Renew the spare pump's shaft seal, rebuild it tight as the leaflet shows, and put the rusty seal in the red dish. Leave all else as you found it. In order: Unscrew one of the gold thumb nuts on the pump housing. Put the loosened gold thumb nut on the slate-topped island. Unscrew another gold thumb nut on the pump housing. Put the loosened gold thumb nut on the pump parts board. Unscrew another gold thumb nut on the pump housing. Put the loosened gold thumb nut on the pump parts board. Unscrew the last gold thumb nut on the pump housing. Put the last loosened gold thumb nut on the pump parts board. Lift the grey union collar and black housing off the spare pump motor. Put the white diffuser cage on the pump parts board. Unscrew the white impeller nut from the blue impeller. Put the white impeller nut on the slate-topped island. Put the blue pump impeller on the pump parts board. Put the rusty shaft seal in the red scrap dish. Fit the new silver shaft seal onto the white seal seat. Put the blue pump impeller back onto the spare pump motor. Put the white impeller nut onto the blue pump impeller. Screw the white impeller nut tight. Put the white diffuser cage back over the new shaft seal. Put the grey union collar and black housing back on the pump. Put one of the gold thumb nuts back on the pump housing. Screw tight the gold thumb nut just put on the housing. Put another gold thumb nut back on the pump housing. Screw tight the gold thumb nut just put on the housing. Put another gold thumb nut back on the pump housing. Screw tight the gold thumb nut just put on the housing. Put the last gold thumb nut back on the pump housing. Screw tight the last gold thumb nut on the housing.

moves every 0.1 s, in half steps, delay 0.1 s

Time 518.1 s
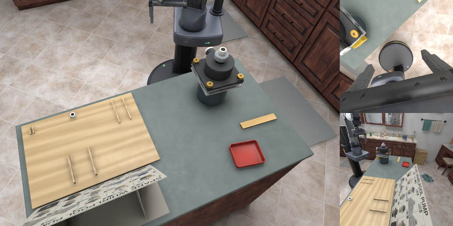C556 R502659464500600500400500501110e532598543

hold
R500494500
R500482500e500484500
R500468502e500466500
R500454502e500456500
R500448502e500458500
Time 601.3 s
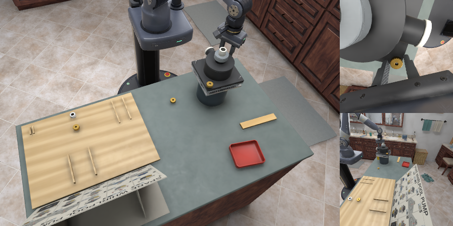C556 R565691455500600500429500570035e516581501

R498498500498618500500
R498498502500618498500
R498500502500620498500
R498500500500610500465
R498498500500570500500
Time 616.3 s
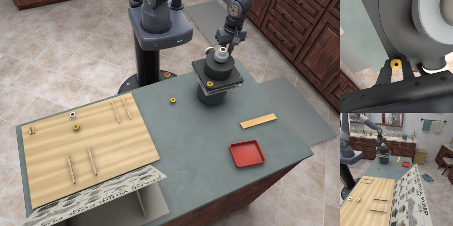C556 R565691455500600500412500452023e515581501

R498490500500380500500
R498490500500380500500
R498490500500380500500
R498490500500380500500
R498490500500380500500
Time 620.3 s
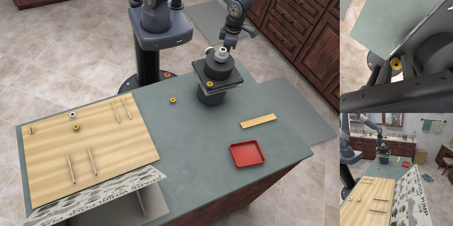C556 R565690455500600500492500400023e515581501

R496492499500396500500
R496490499500396500500
R496490499500396500500
R498490500500394500500
R498490500500392500500
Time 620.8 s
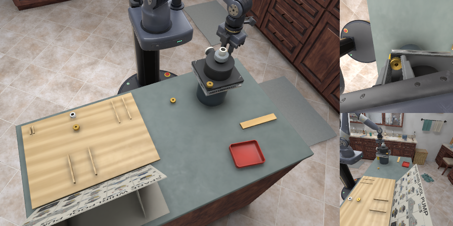C556 R565690455500600500578500438023e515581501

R498490500500394500500
R498490500500394500500
R498490500500394500500
R498490500500394500500
R498492500500402500500
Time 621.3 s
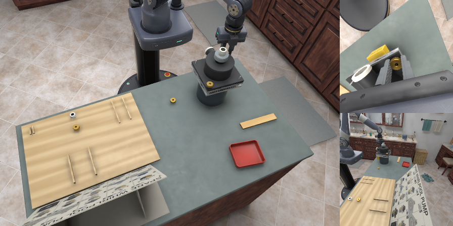C556 R565689455500600500595500532023e515580501

R498500500500438500500
R498500500
hold
hold
R498486500
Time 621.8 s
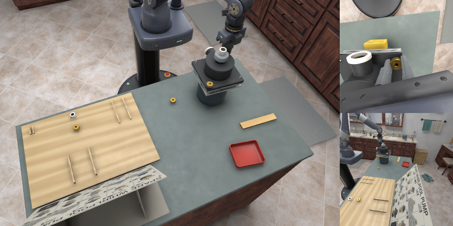C556 R565689455500600500583500556023e515581501

R498472500
R498464500500502498500
R494462501500508500500
R482446501500520500500
R464430497500534500500
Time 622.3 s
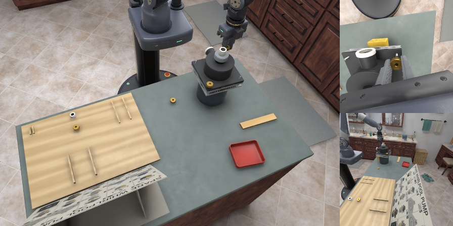C556 R565681454500600500585500552023e512579504

R432432483500546500500
R405448466500554500500
R392474449500562500500
R388494436500570502500
R389514428500576502500
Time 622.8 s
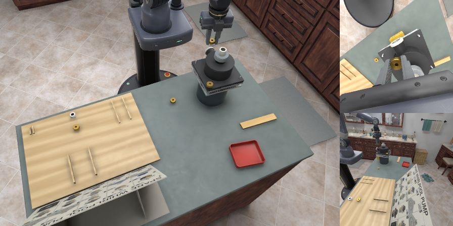C556 R540668443501600500600499498023e499575509

R394526425500580502500
R396532423500588502500
R399538422500596502500
R397542421500602500500
R396546425500606500500
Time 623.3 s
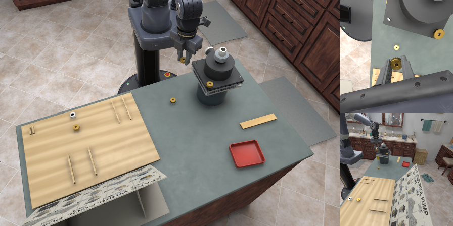C556 R513677422501600501564500424023e495579495

R399546432500608502500
R400546434498608502500
R398546436498610502500
R395548442500610502500
R392550445500608502500
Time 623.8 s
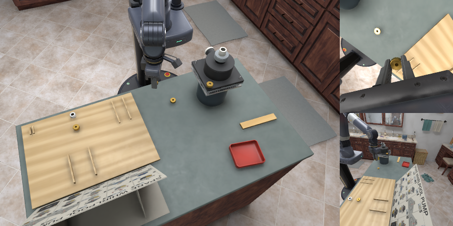C556 R486689405500600500470500405023e487587478

R387552450500608502500
R384552458500604500500
R380552465498598500500
R381550473498588502500
R379552481500584502500
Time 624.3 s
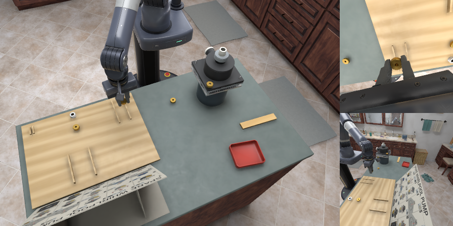C556 R454703393501600500405501468023e471600464

R381552492500576502500
R382556500500570502500
R389560508498562500500
R400566514498556500500
R428566515500544502500
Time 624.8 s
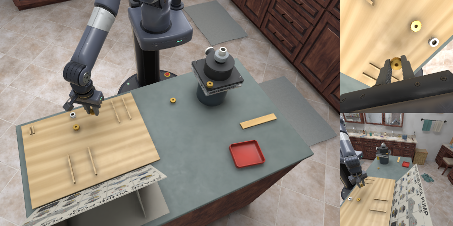C556 R426717393501600500404501526023e457612459

R457562512500532502500
R482550507500520502500
R495534503
R502516500
hold
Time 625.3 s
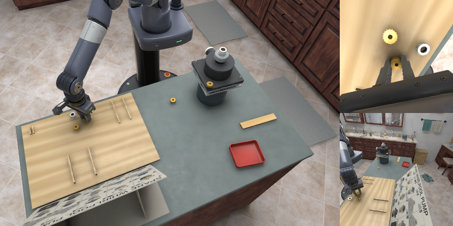C556 R418731394500600500411500546023e450622455

hold
hold
R502498502500500500519
hold
hold
hold
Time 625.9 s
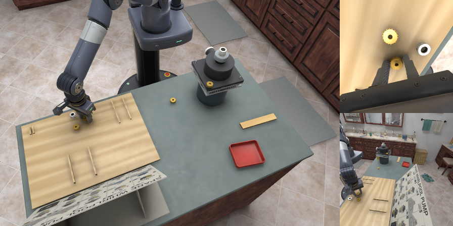C556 R418731394500600500411500546042e450622455

hold
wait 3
R504498503
hold
hold
hold
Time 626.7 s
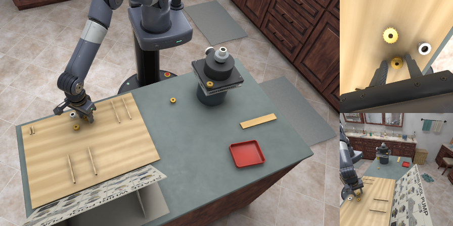C556 R418731394500600500411500546042e450622455

R500478502
R504456503500502500500
R518434503500512500500
R539424507500522500500
R570422509500530500500
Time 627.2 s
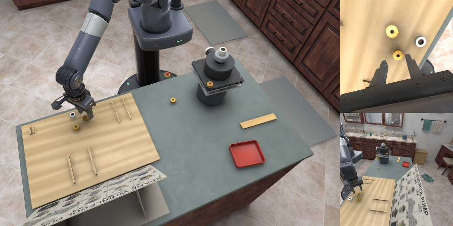C556 R422718395500600500416500554042e454613459

R597430514500538500500
R615440516500544500500
R619448516500548498500
R621456515500554498500
R625458515500560498500
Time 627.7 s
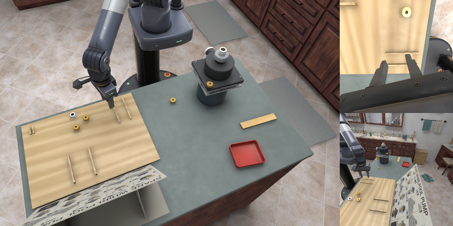C556 R448704398500600500441500580042e467600466

R623460515500564500500
R623462515500568500500
R623464515500570498500
R625462515500572498500
R621464517500570498500
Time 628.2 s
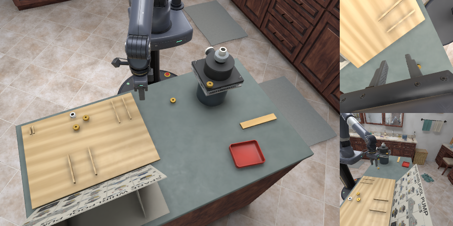C556 R482694403500600500498500600042e484590474

R625464515500568500500
R623466515500562500500
R625466515498558498500
R625470517498552498500
R625474517500546498500
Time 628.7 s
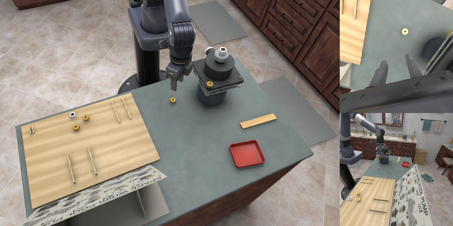C556 R519684408500600499557501582042e500586481

R615480516500538498500
R603484513500532500500
R579490511500524500500
R553494508500516498500
R526496505500508498500
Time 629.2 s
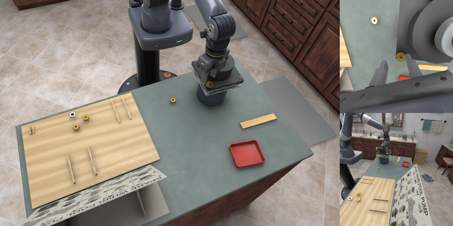C556 R543680411499600500576501565042e509588481

hold
hold
hold
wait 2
R496498501
hold
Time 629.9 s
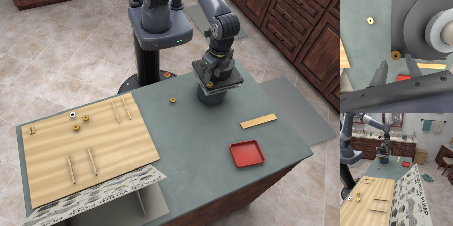C556 R545680411500600500578500563042e510588481

hold
R498500502
hold
R498502502
R500520502
R500540500
R500548500
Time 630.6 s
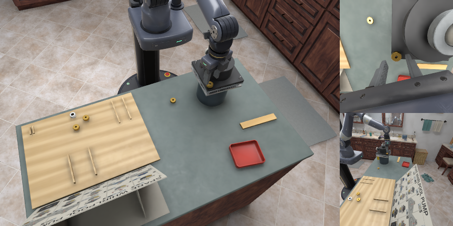C556 R545685411500600500578500563042e511589480

R498540502500500500460
R498524502500500500460
R498508502498500500461
hold
hold
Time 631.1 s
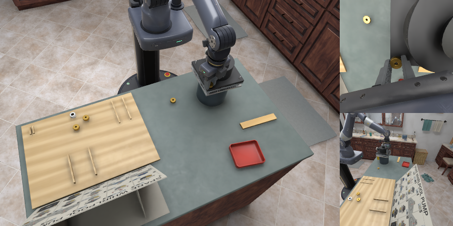C556 R545691411500600499578500563024e512591478

hold
R498498502500492500500
R498496502502450500500
R498494502502406500500
R498490502500386500500
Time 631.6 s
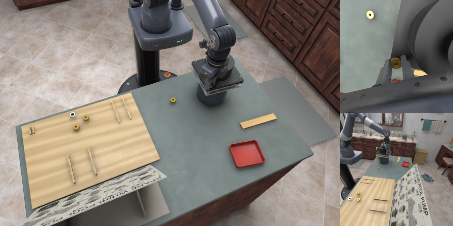C556 R545691411500600500559500580023e512591478

R498488502500380500500
R498488502500380498500
R498488502500380498500
R498488502500380500500
R498488502500382500500
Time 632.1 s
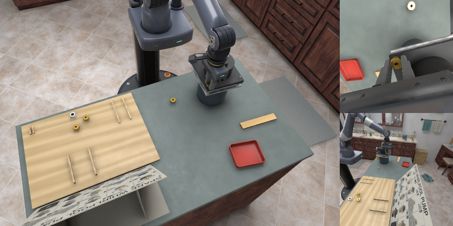C556 R545691411500600500444500583023e511591478

R498488502500380500500
R498488502500380500500
R498488502500378500500
R498488502500378500500
R498488502500380500500
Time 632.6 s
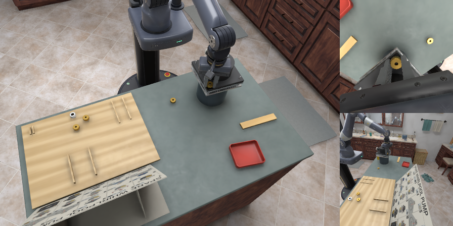C556 R545691411500600500400500497023e511591478

R500488502500378500500
R500488502500382500500
R500490502500380500500
R498490502500380500500
R498490502500378500500
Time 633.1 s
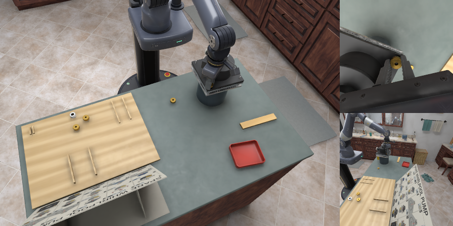C556 R545691411500600500459500409023e511591478

R500490502500380500500
R500490502500380500500
R500490502500380500500
R500490502500378500500
R500490502500380500500
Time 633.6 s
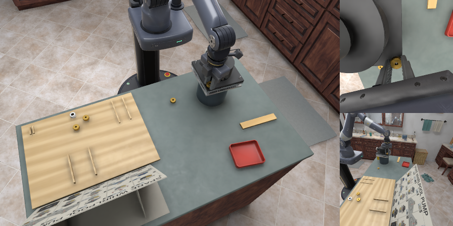C556 R545691411500600500573500432023e511591478

R500490502500380500500
R500490502500378500500
R500490502500388500500
R498490502500430500500
R498490502500472500500
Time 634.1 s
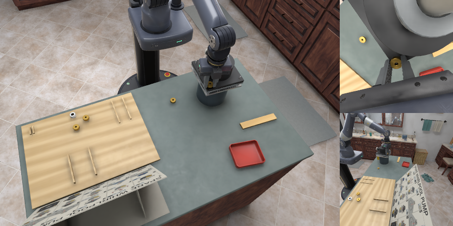C556 R545691411500600500598500521023e511591478

hold
hold
R500490502500502500511
hold
hold
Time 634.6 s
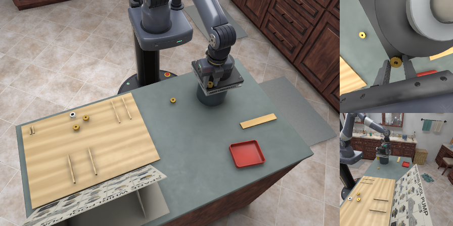C556 R545689411500600500597500523034e511590478

hold
R498502502500508500500
R498502502500550500500
R498504502500594500500
R498504502500614500500
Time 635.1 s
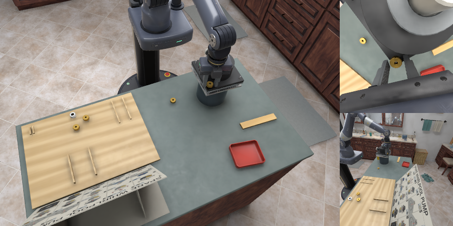C556 R545690411500600500600500498034e512590478

R498504502500620500500
R498502502500620500500
R498500502500622500500
R498498502500620500500
R498498502500618500500
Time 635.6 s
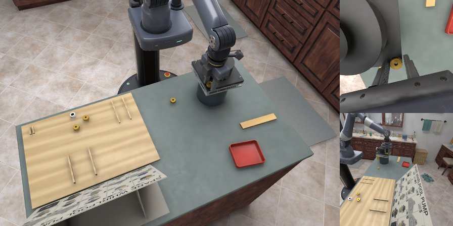C556 R545691411500600500531500405034e512591477

R498498502500620500500
R500498502500620500500
R500498502500620500500
R498498502500620500500
R498498502498618500500
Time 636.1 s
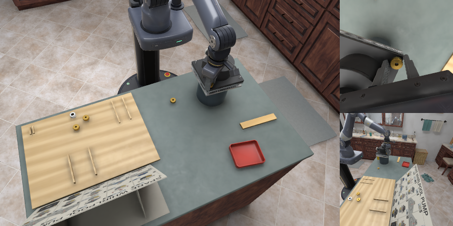C556 R545691411500600500428500430034e512591477

R498498502498620500500
R500498502500620500500
R498500502500620498500
R498500502500620498500
R498498502500622500500
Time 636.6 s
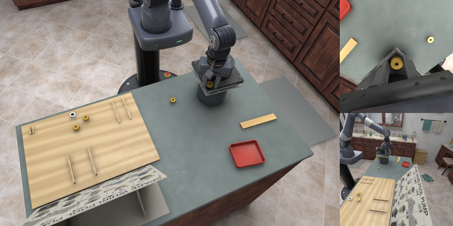C556 R545691411500600500403500524034e512591478

R500498502500620500500
R500498502500620500500
R498498502500618500500
R498498502498618500500
R498498502498620500500
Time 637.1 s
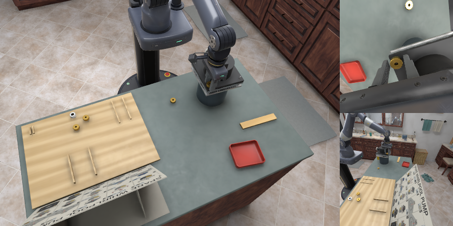C556 R545691411500600500491500600034e512591478

R498498502500620500500
R498498502500620500500
R500498502500612500466
R500498502500572500500
hold
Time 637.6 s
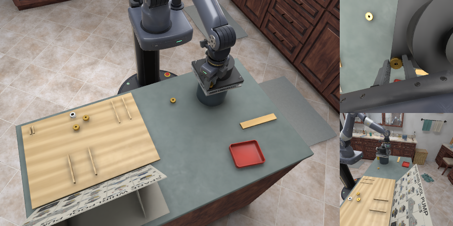C556 R545691411500600500577500564025e512591478

hold
R498498502500492500500
R498496502500450500500
R498494502500406500500
R500492502500386500500
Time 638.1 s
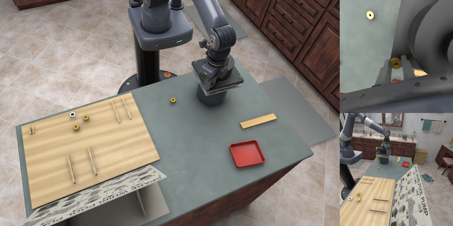C556 R545691411500600500551500586025e512591478

R500490502500380500500
R500490502500378498500
R498490502500378498500
R498490502500380500500
R498490502500380500500
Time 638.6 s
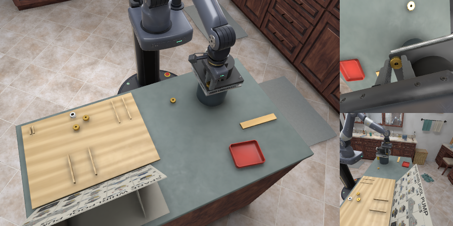C556 R545691411500600500453500589025e511591478

R498490502500382500500
R500490502500380500500
R500490502500380500500
R500490502500382500500
R498490502500380500500
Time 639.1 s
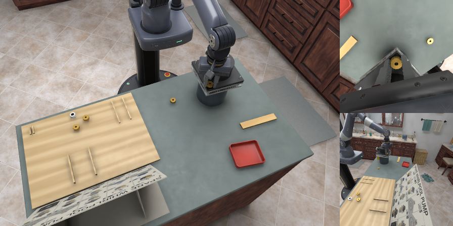C556 R545691411500600500400500497025e511590478

R498490502500380500500
R498490502500380500500
R500490502500380500500
R500490502500380500500
R500490502500380500500
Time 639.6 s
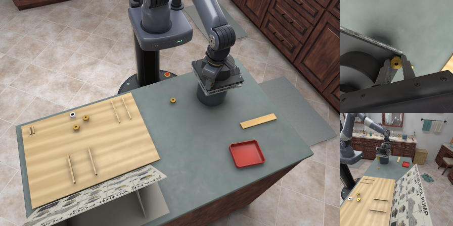C556 R545691411500600500459500409025e511591478

R500490502500380500500
R500490502500378500500
R500490502500378500500
R500490502500380500500
R498490502500380500500
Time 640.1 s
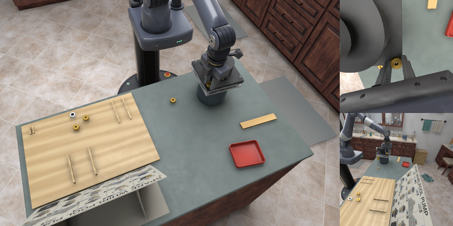C556 R545690411500600500573500431025e511591478

R498490502500378500500
R500492502500380500500
R500492502500390500500
R500492502500430500500
R500492502500474500500
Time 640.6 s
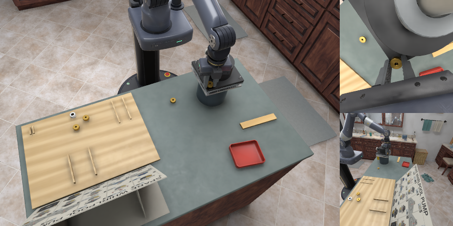C556 R545690411500600500598500521025e512591478

hold
hold
R498492502500500500510
hold
hold
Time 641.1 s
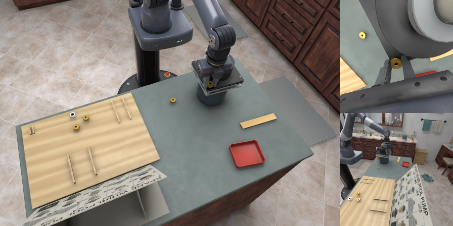C556 R545689411500600500597500524034e511590478

hold
R498502502500510500500
R500502502500550500500
R500504502500594500500
R498504502500616500500
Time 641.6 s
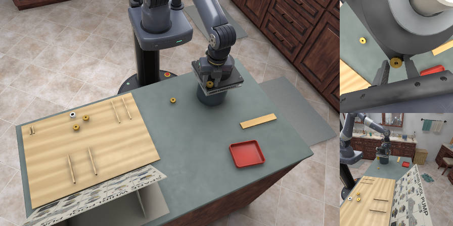C556 R545690411500600500599500487035e512591478

R498504502500618500500
R498502502500620500500
R498500502500620500500
R498498502500620500500
R498498502500620500500
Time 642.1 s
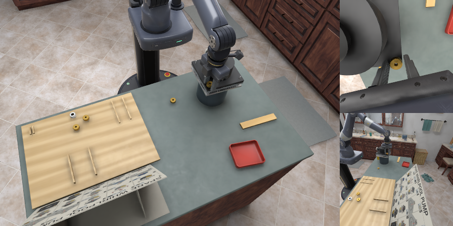C556 R545691411500600500532500405035e512591477

R498498502500620500500
R498498502500618500500
R500498502500620500500
R500498502500620500500
R498498502500620500500
